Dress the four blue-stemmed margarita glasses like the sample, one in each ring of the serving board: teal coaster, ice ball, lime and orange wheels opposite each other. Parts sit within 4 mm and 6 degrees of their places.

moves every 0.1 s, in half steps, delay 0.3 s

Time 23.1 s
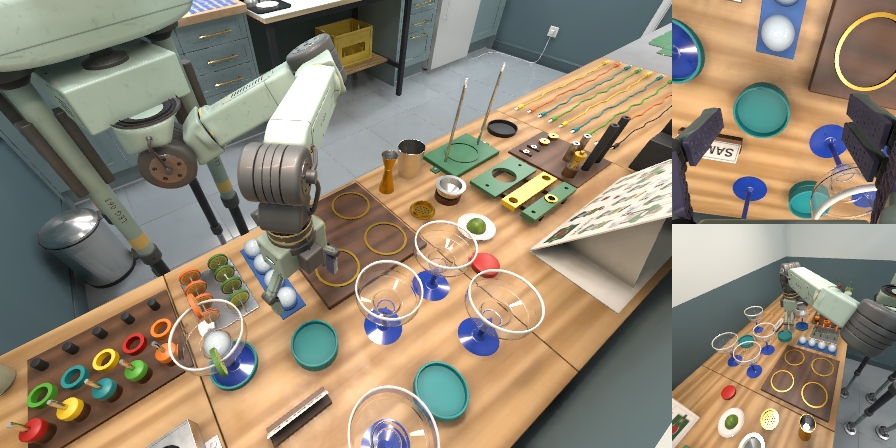C549 R479618318500600501568499573103e487565405

R503532488498498498500
hold
hold
hold
R500508500
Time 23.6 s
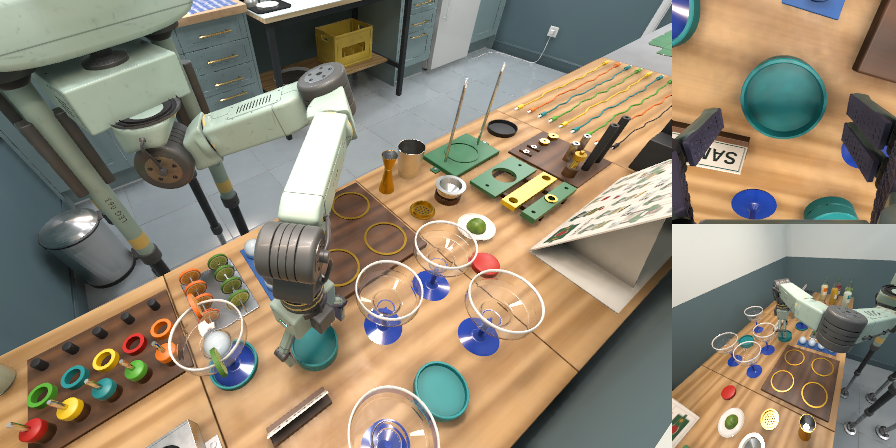C549 R482637304500600501565499576103e491572393

R500518500
R500528500
R500530500
R500526500
R500520500
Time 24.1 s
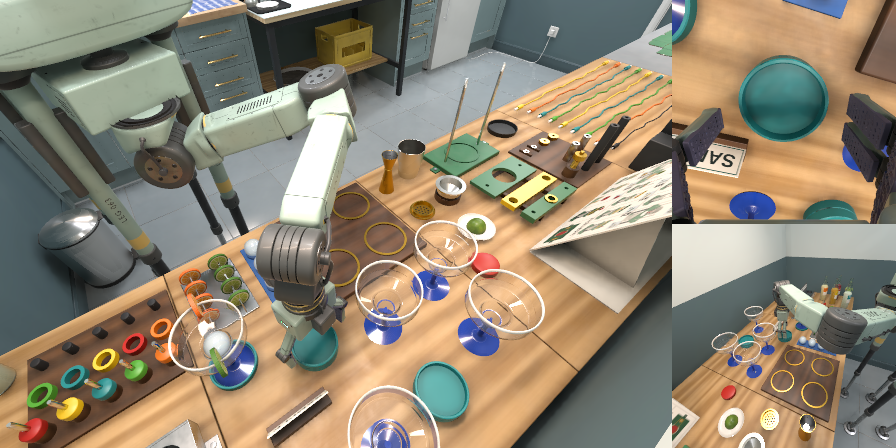C549 R482638304500600500564500577103e491573394

R500512500
hold
hold
hold
R500500500500500500481
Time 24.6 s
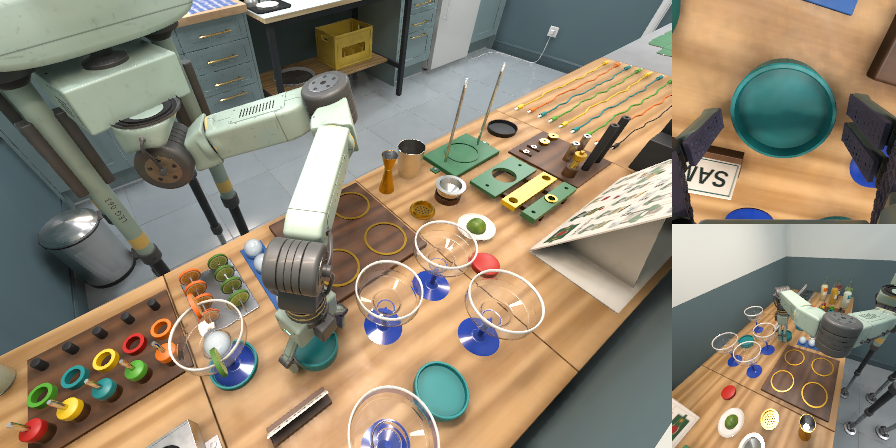C549 R482645304500600500564500577103e492576393

hold
hold
hold
hold
R500500500500500500496
hold
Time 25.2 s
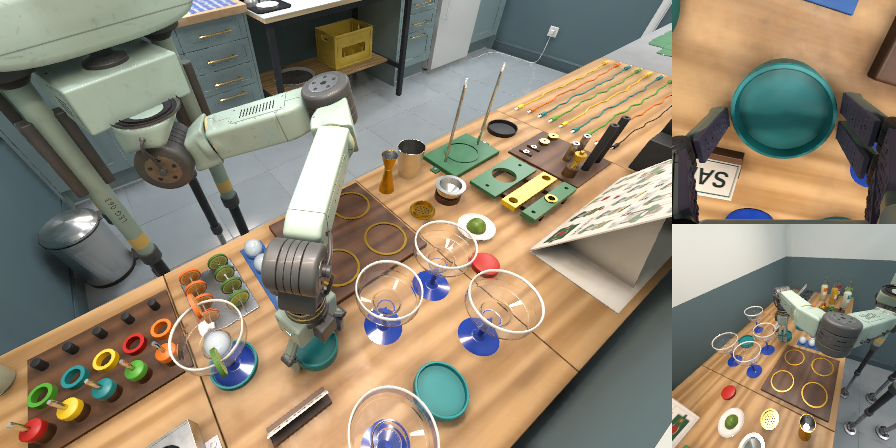C549 R482645304500600500564500576090e492576393

R500500500500500500496
R500498500
hold
R500488502
R500472504500498500500
R499456518500492500500
R494448540500484500500
R493452560500474500500
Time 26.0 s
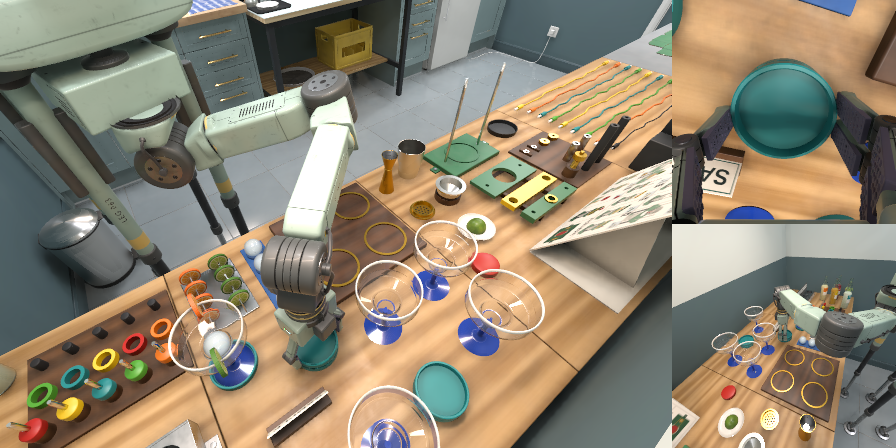C549 R482644304500600500564500576086e492575393

R490460577500468500500
R490472585500466502500
R490482587502464502500e476500585
R490486589502462502500e476516585
R490492585502464500500e470512584
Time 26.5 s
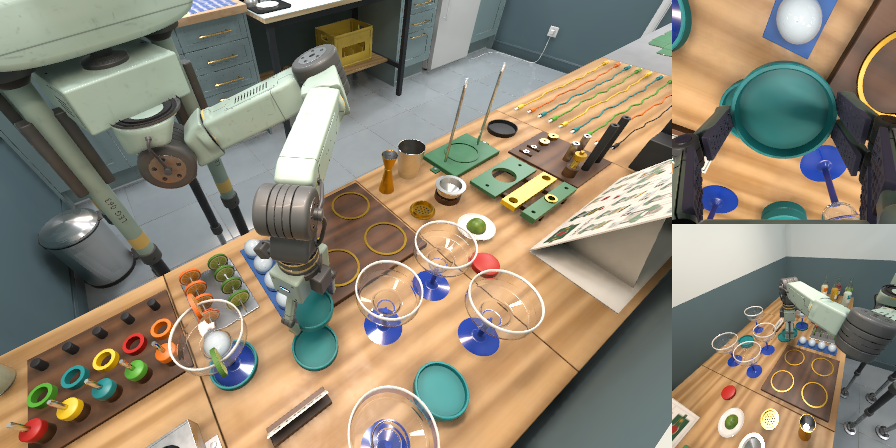C549 R481632316501600500550500587086e488568406

R488494589502464500500
R488496587500464502500
R490498587500464502500
R490502587502464502500
R490504587502464500500
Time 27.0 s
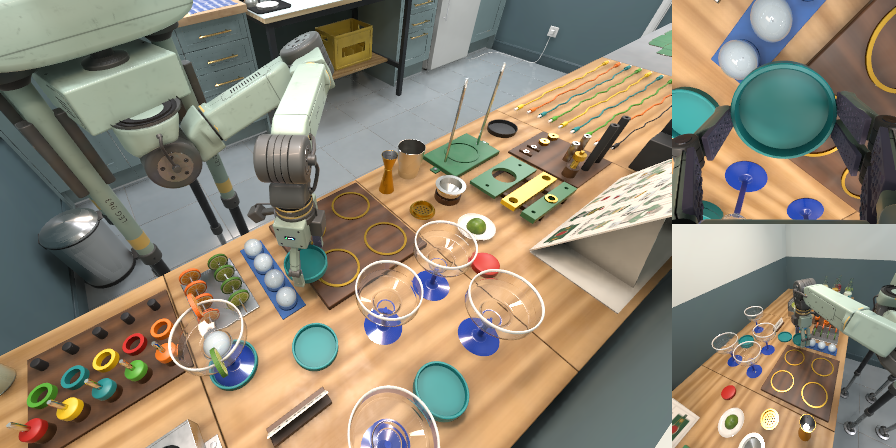C549 R478629338501600500520500598086e479569429

R490508585502464500500
R490514585500464500500
R490524581500466502500
R491532567502472502500
R494536542502482500500
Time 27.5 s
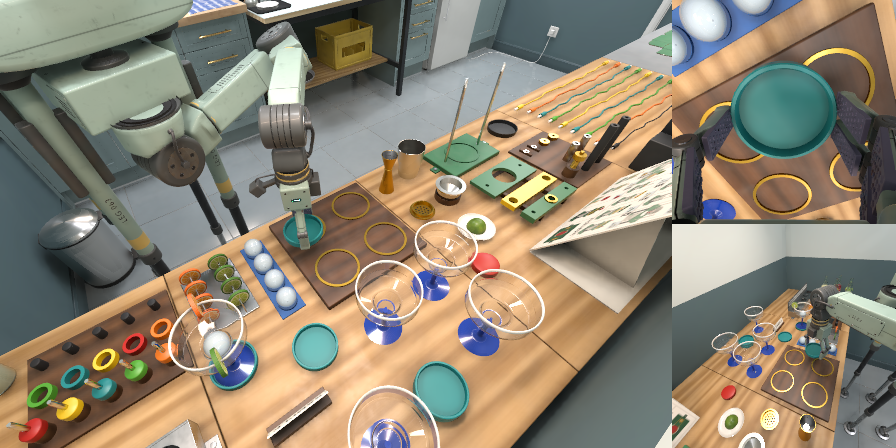C549 R474630363500600500483500599086e463570451

R499530520502492500500
hold
R500502500500500500500
hold
R500500500
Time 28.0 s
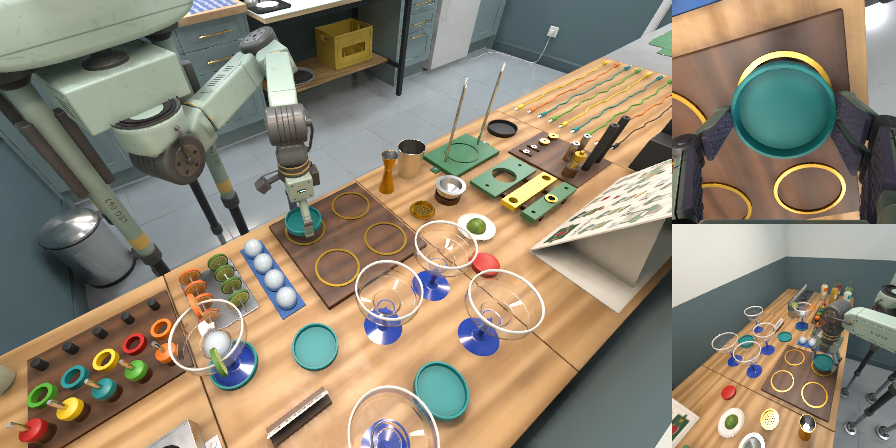C549 R473637376500600500466499594086e449575463

R500506502
R502514502e498500502
R502522500
R502526500
R500524500
